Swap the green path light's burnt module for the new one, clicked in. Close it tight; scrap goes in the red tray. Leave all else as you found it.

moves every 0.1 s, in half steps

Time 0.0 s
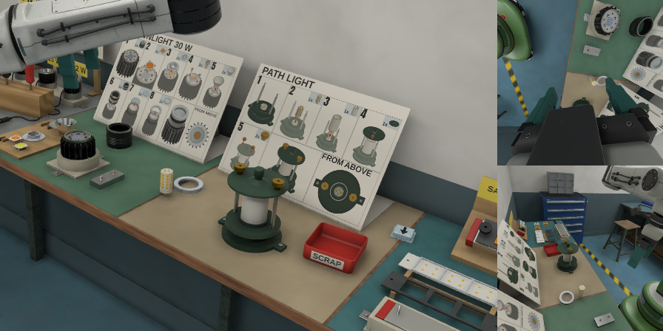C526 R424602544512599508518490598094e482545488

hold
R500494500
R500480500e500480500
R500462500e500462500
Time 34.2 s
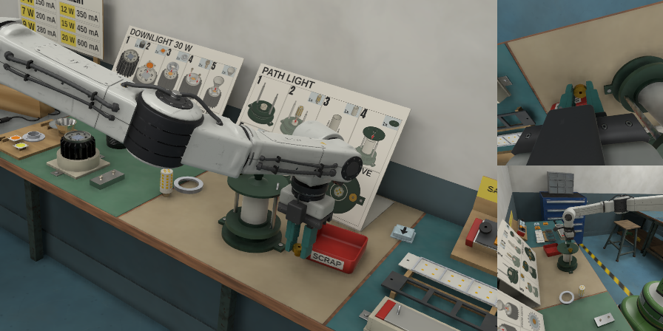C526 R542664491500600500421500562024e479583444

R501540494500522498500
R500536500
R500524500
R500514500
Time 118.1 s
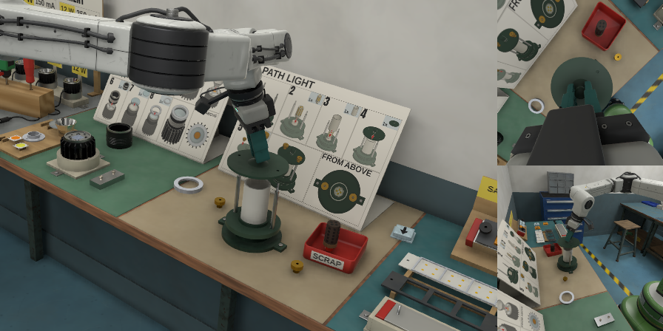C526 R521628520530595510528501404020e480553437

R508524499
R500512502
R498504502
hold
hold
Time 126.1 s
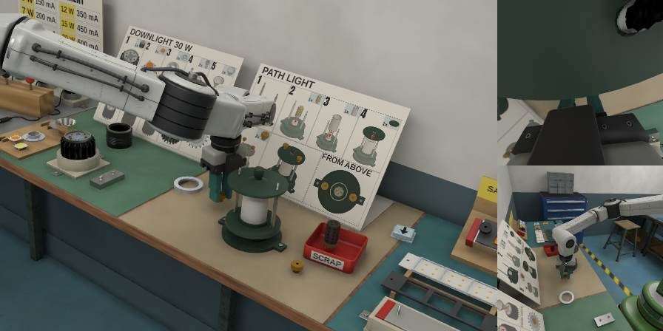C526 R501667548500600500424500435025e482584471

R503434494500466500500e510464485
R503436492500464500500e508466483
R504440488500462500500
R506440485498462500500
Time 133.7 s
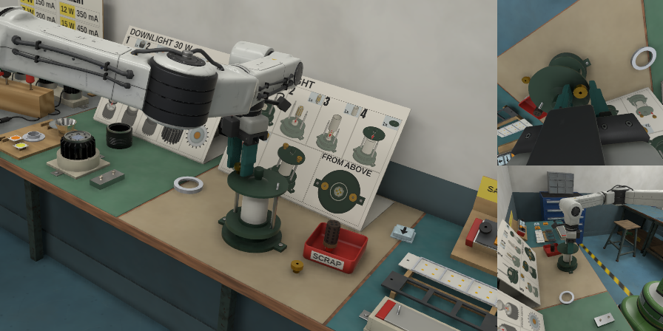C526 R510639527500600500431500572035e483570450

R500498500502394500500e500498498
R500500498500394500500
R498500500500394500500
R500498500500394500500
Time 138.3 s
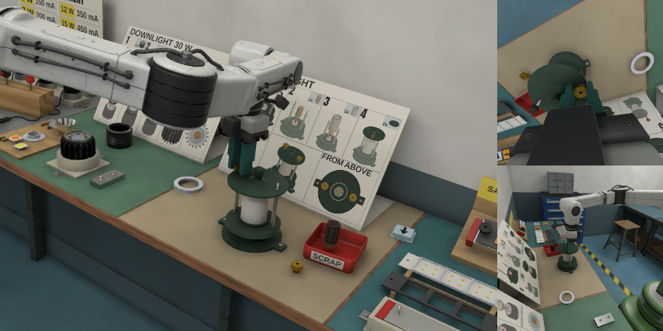C526 R510638527500600500440500580025e483570449

R500500500500606500500
R500500500500606500500
R500500500500606500500e498518502
R500500500500606500500
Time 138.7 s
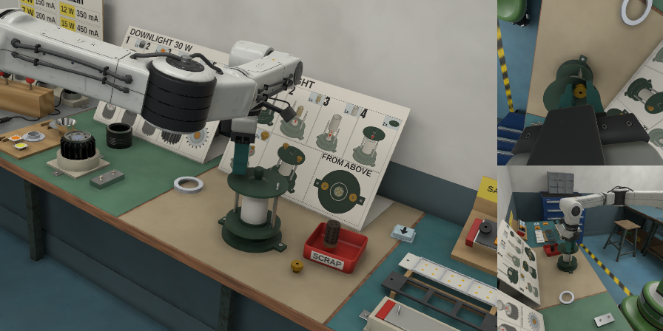C526 R510639527500600500513500599025e483572449

R500500500500606500500
R500500500500606500500
R500500500500606500500
R500500500500606500500
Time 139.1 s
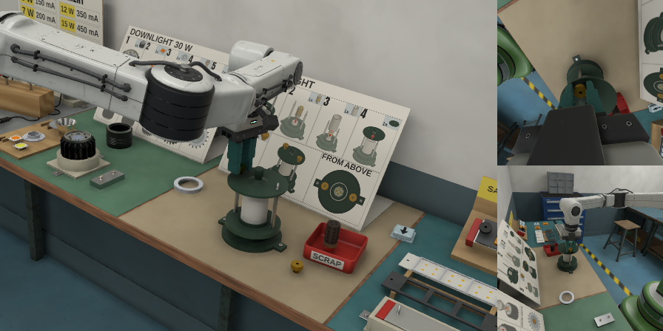C526 R510639527500600500579500562025e482575449

R500500498500606500500
R500500498500606500500
R500500498500600500510
R500500498500564500500
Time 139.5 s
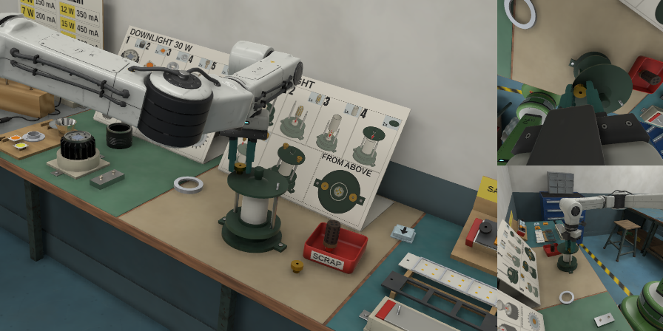C526 R510639527500600500600500490025e482577449

R500500500500524500500
hold
hold
hold
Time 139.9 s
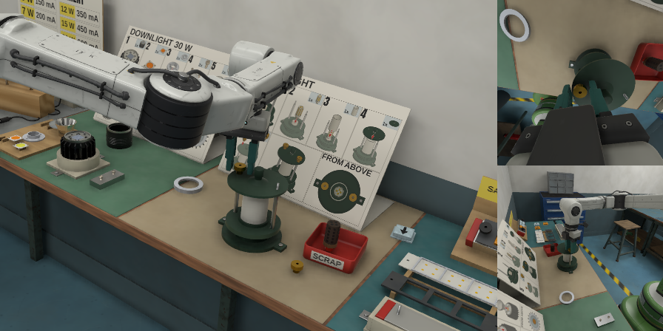C526 R511639527500600500598500479035e482577449

hold
hold
R498498500500456500500
R498498500500414500500
R500500500500396500500
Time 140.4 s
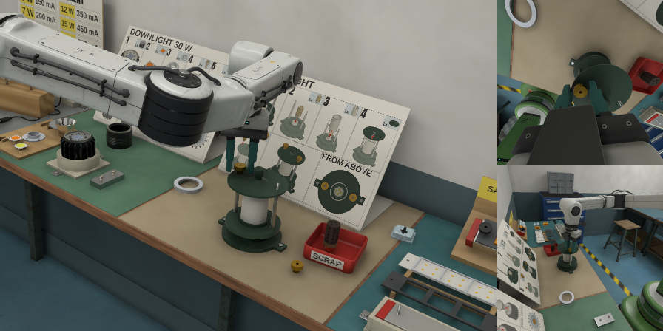C526 R510639527500600500599500510035e482576449

R500500500500394500500
R500500498500394500500e500494498
R500498500500394500500
R500500500500394500500
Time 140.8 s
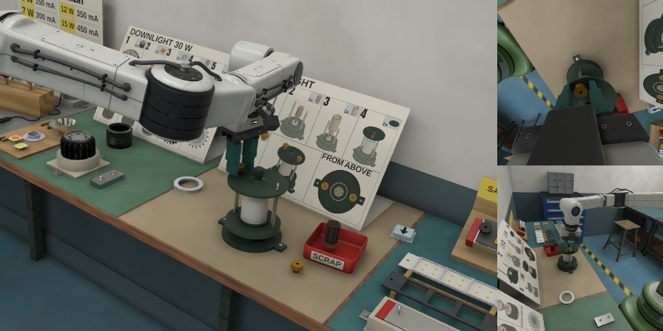C526 R510639527500600500564500577035e482574449

R500500500500394500500
R500500500500394500500
R500498500502394500500
R498498500502394500500
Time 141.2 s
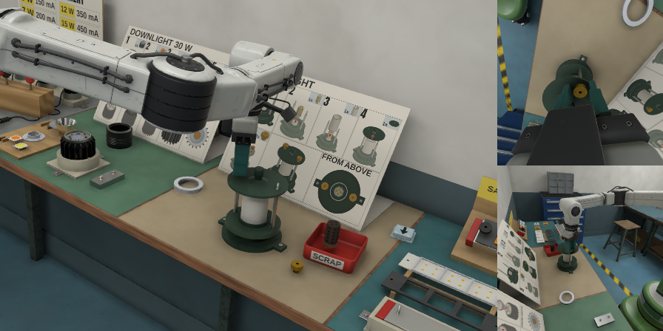C526 R510639527500600500491500600035e483571449

R500500500500394500500
R500500500500394500500e502496502
R500498500500394500500
R498498498500394500500
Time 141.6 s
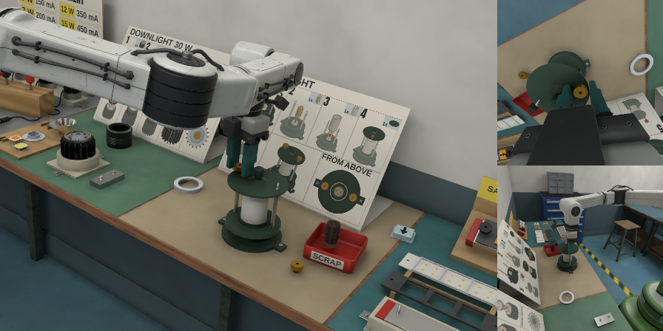C526 R510639527500600500424500565035e483570449

R500498500500394500500
R500500500500394500500
R500500500500394500500
R500500500500394500500
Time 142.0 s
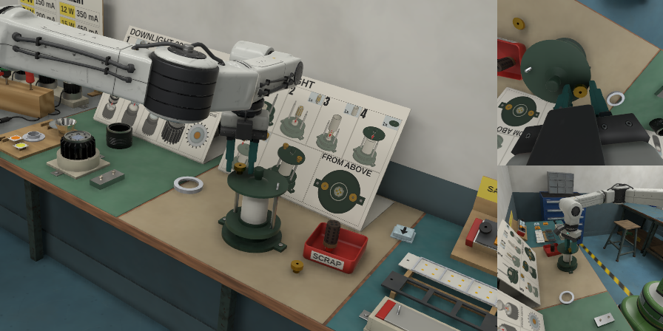C526 R510639527500600500400500492035e484568450

R500500500500394500500e500498500
R500498500500394500500
R500498500500394500500
R500500500500394500500
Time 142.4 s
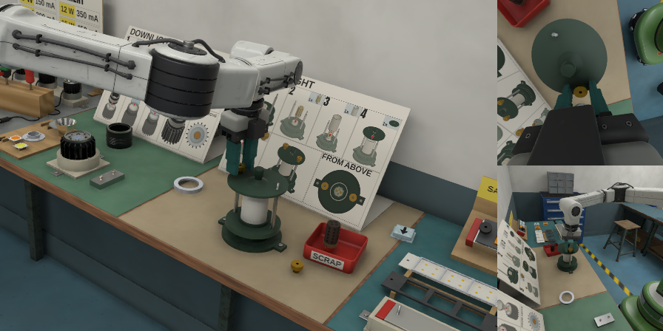C526 R510639527500600500434500424035e484566450

R498500500500394502500
R500500498500394502500
R500498498500394500500
R500498500500394500500e500500500
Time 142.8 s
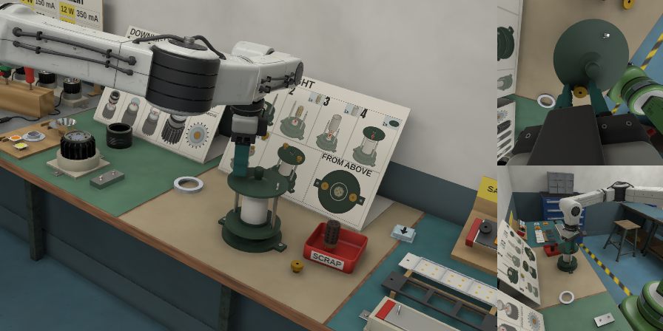C526 R510639527500600500507500400035e484565450

R500498500500394500500
R500500500500394500500
R500500500500402500500
R500500500500438500500
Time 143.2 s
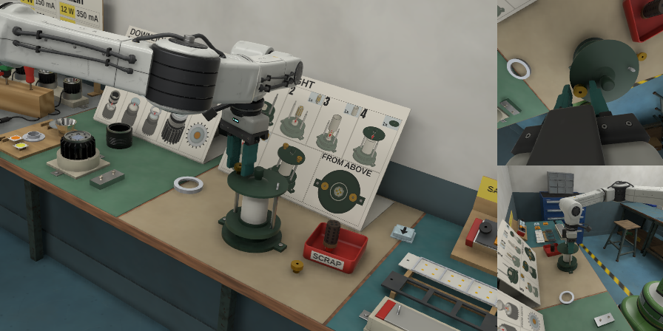C526 R510639527500600500573500432035e484565450

R500500500500476500500
hold
R500498500500500500465
hold
hold
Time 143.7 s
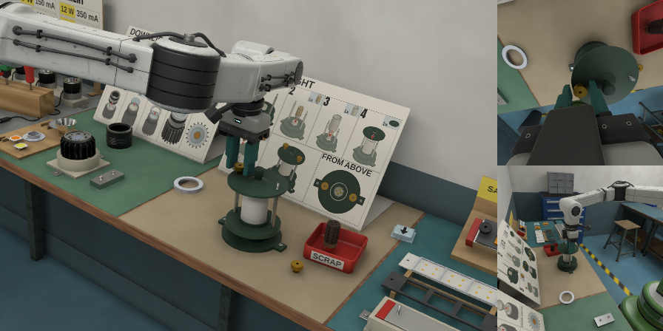C526 R510639527500600500580500440035e484564450

hold
hold
hold
hold
hold
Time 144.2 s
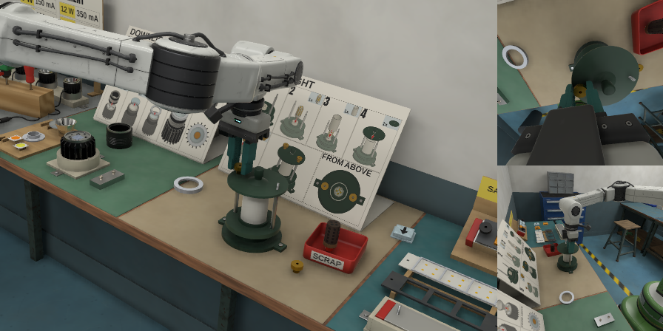C526 R510639527500600500580500440025e484564450

R500500500500544500500
R500500500500588500500
R500500500500604500500e498510498
R500500500500606500500
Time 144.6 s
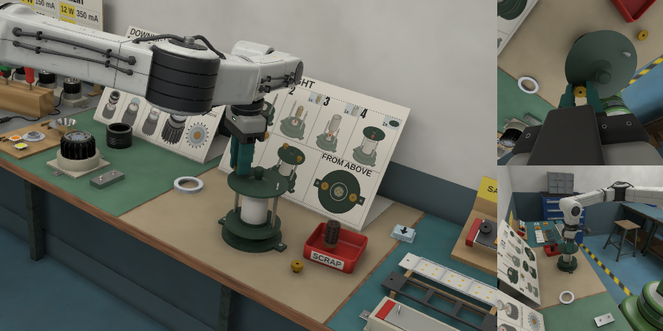C526 R510639527500600500533500406025e484565450

R500500500500606500500
R500500500500606500500
R500500500500606500500
R500500500500606500500
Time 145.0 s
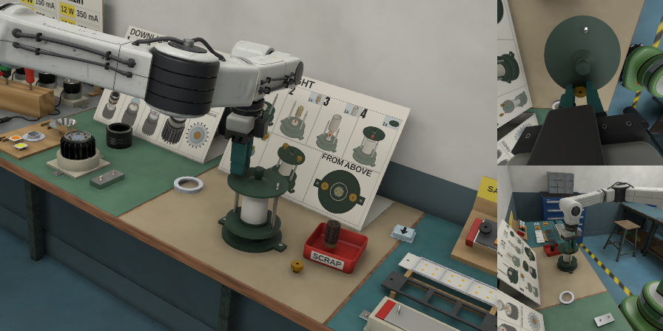C526 R510639527500600500457500410025e484566450

R500500500500606500500
R500500500500606500500e498512498
R500500500500606500500
R500500500500606500500
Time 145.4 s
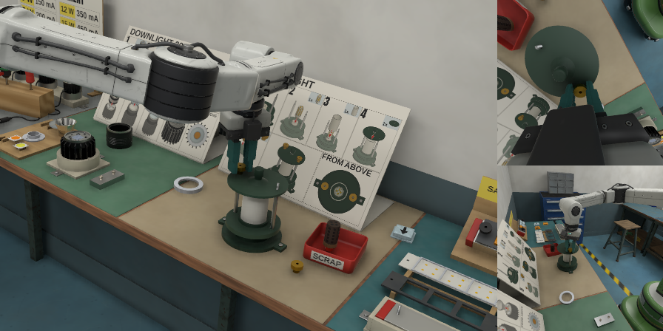C526 R510639527500600500406500466025e484568450

R500500500500606500500
R500500500500606500500
R500500500500606500500
R500500500500606500500
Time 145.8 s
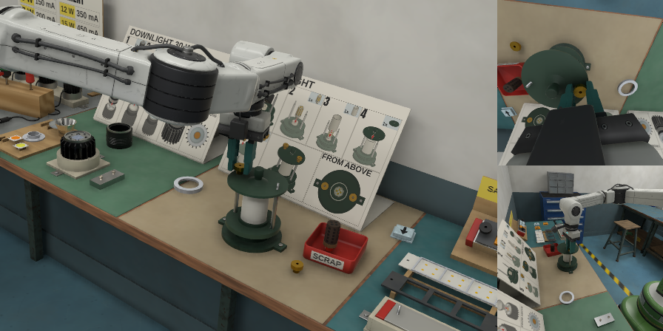C526 R510639527500600500409500542025e483569449

R500500500500606500500e498514500
R500500500500606500500
R500500500500606500500
R500500500500606500500
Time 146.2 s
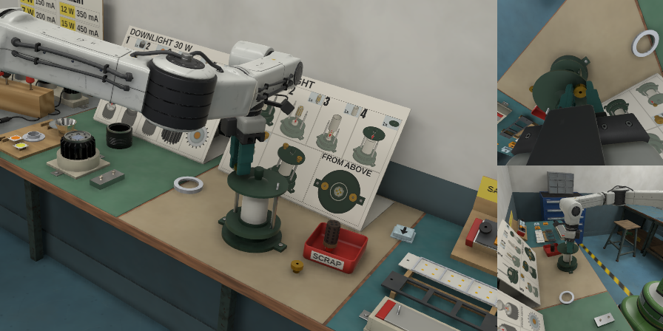C526 R510639527500600500465500594025e483571449

R500500500500606500500
R500500500500608500500
R500500500500608500500
R500500500500606500500
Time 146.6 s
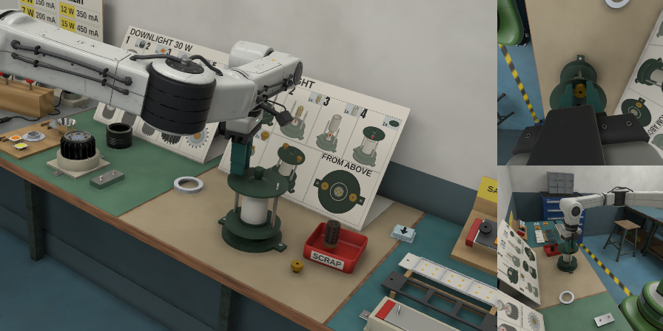C526 R510639527500600500541500591025e483572449

R500500500500606500500e496518499
R500500500500606500500
R500500500500606500500
R500500500500606500500
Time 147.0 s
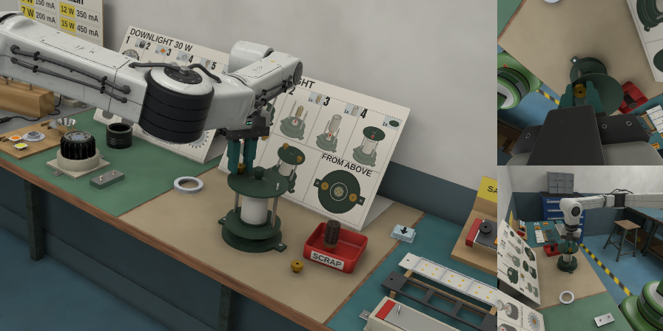C526 R510639527500600500593500536025e482575449

R500500500500606500500
R500500500500598500511
R500500500500562500500
R500500500500524500500
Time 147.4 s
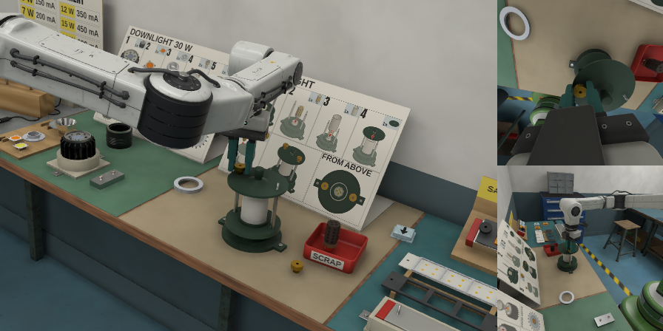C526 R510639527500600500598500480027e482577449

hold
hold
hold
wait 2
R500500500500458500500
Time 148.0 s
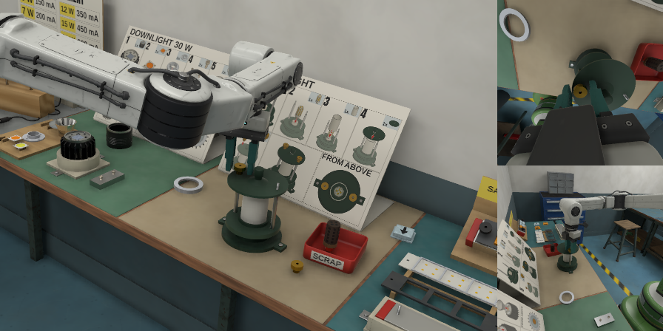C526 R510639527500600500598500483036e482577450

R500500500500414500500
R500498500500396500500
R498498500500394500500
R498500500500394500500
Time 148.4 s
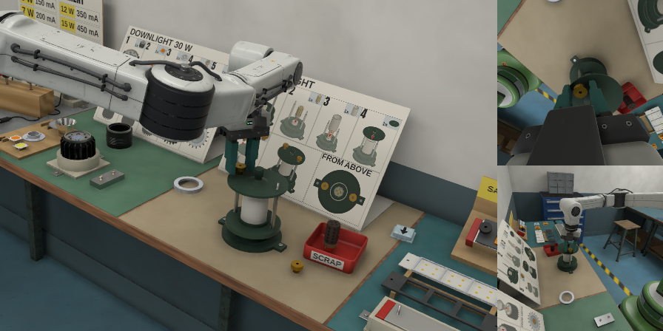C526 R510639527500600500583500555036e482574449

R500500500502396500500
R500500500500396500500e500496498
R500498498500394500500
R500498500500394500500
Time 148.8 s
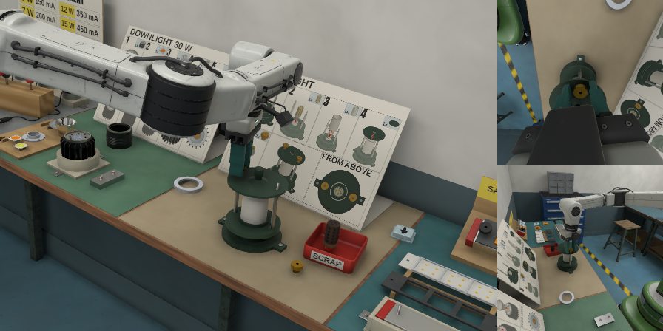C526 R510639527500600500521500598036e483573449

R500498500500396500500
R498500500500396500500
R500500500500394500500
R500498500500394500500
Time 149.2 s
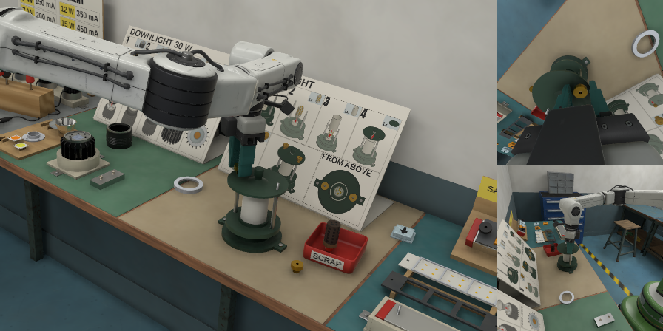C526 R510639527500600500447500585036e483570450

R500498500500394500500
R500500500500396500500
R500500500500396500500e500500500
R500500500500394500500
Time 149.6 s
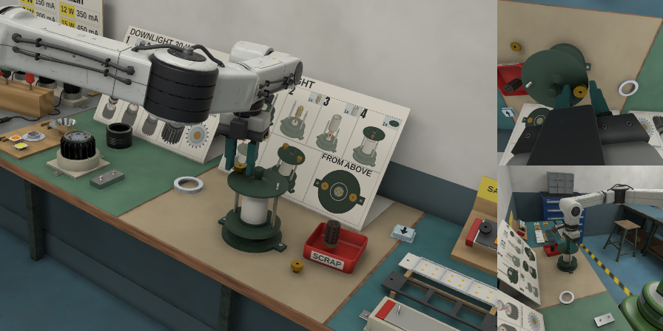C526 R510639527500600500403500524036e483569450

R500500498500394500500
R500498498500396500500
R498498500500396502500
R500500500500394502500
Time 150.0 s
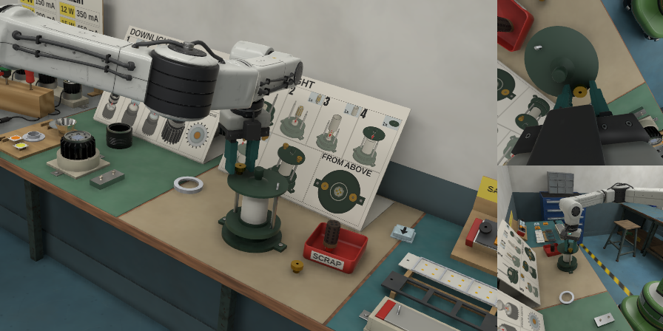C526 R510639527500600500414500449036e484567450

R500500500500394500500
R500500500500396500500
R500498500500396500500
R500500500500394500500e500500500
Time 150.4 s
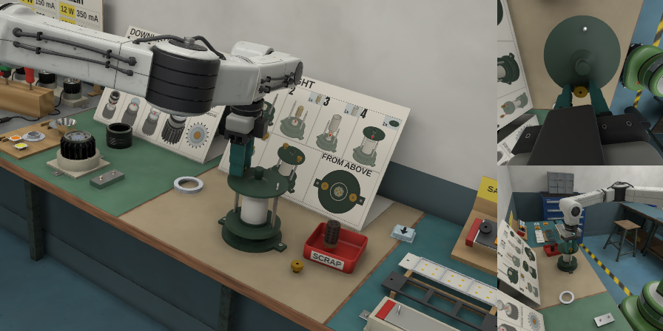C526 R510639527500600500474500404036e484566450

R498500498500402500500
R498500500500438500500
R500498500500476500500
hold
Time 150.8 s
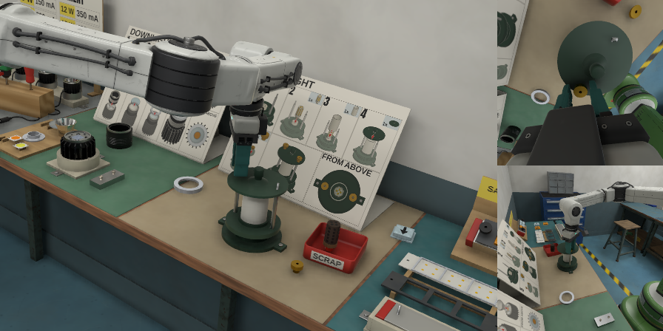C526 R510639527500600500511500401036e484565450

R500500500500500500465
R500500500
hold
hold
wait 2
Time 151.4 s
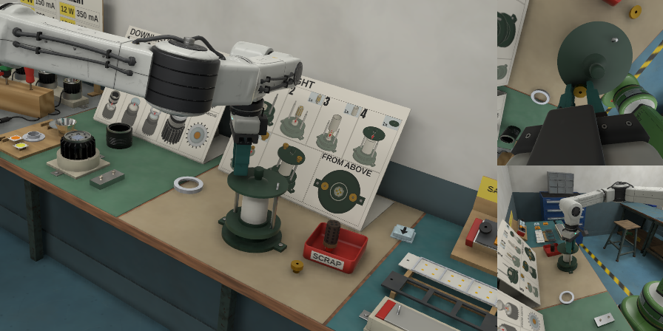C526 R510639527500600500511500401025e484565450

hold
hold
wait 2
R500498500500546500500
R500498500500594500500
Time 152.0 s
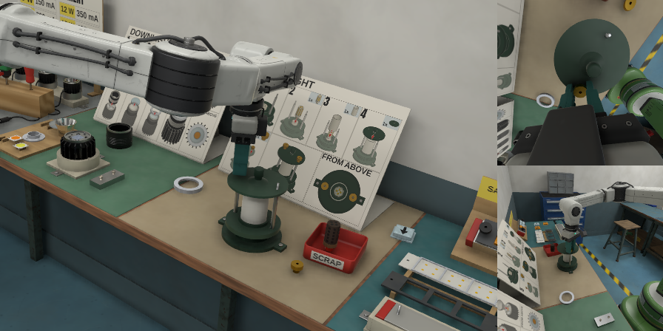C526 R510639527500600500489500401025e484566450

R500498500500612500500
R500498500500612500500e498512498
R500498500500614500500
R500498500500614500500
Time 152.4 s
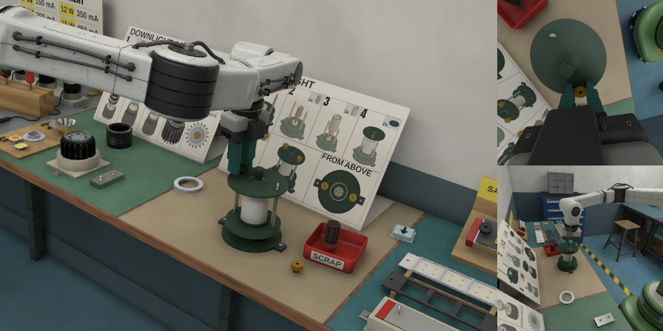C526 R510639527500600500419500441025e484567450

R500498500500614500500
R500498500500614500500
R500498500500614500500
R500498500500614500500
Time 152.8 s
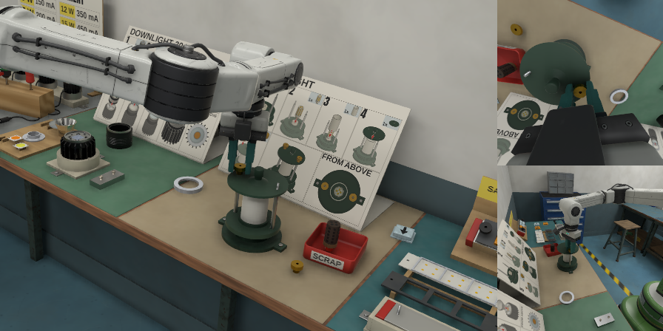C526 R510639527500600500402500521025e484568450

R500498500500614500500e497514496
R500498500500614500500
R500498500500614500500
R500498500500614500500
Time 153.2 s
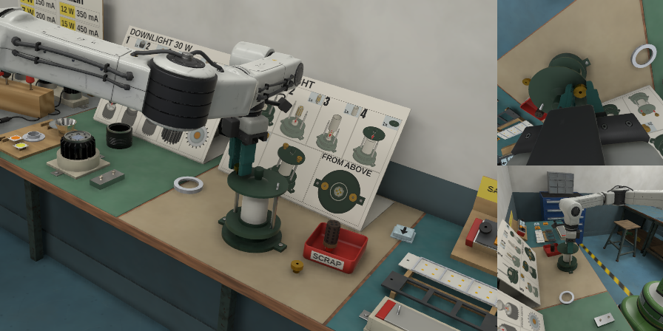C526 R510639527500600500449500586025e483571450

R498498500500614500500
R498498500500614500500
R500500500500616500500
R500500500500610500500
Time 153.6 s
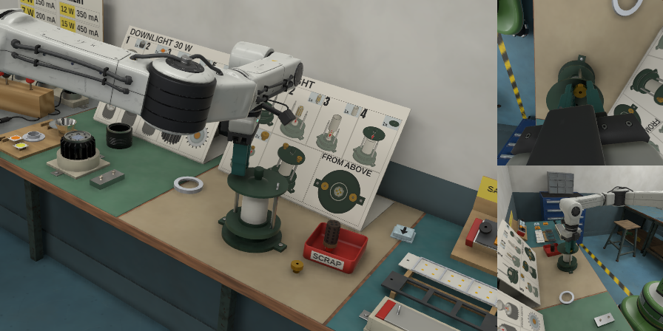C526 R510639527500600500528500596025e483572449

R500500500500570500500
R500500500500526500500
R500500500500506500500
hold
R500500500500502500511
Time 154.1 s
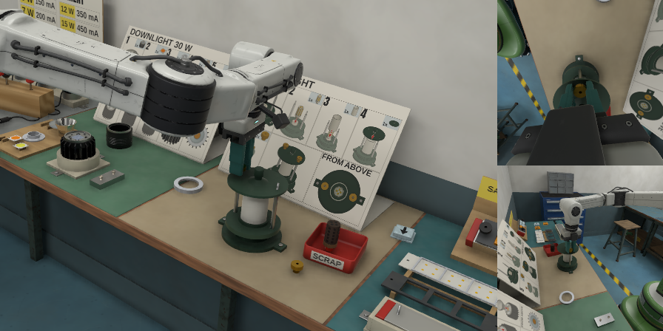C526 R510639527500600500547500588024e483572449

hold
hold
hold
hold
